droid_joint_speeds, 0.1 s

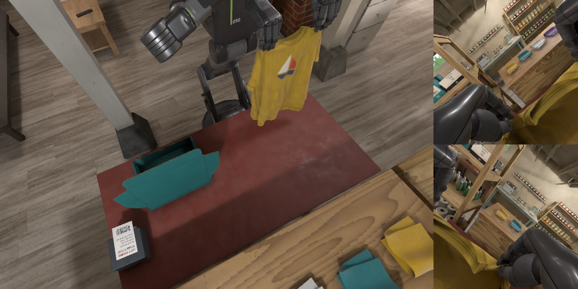R joints 106 37 -64 131 68 -103 79, 384 -89 461, 28 3 -96, 95 12 28, 0, tips 14 40 125, 22 49 125, 3 50 125, -13 47 121, -28 49 109. L joints 105 40 -63 132 69 -102 76, 384 97 461, 28 -4 -96, -95 15 -29, 0, tips 14 -41 125, 21 -52 126, 4 -50 125, -13 -47 122, -28 -49 109. Torso joints 358. Base. Camera 874 -498 932, -45 17 -88, 44 90 -5

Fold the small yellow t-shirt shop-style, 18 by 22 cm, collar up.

[0.21, 0.08, -0.33, 0.18, 0.14, 0.17, 0.28, 1.00, 0.000, 0.000, 0.000, 0.000, 0.000, 0.000, 0.000, 0.000, 0.000, 0.000, 0.000, 0.000, 0.000, 0.000, 0.000, 0.10, 0.00, -0.22, 0.10, 0.12, 0.02, 0.24, 1.00, 0.000, 0.000, 0.000, 0.000, 0.000, 0.000, 0.000, 0.000, 0.000, 0.000, 0.000, 0.000, 0.000, 0.000, 0.000, -0.004, 0.000, 0.000, 0.00]
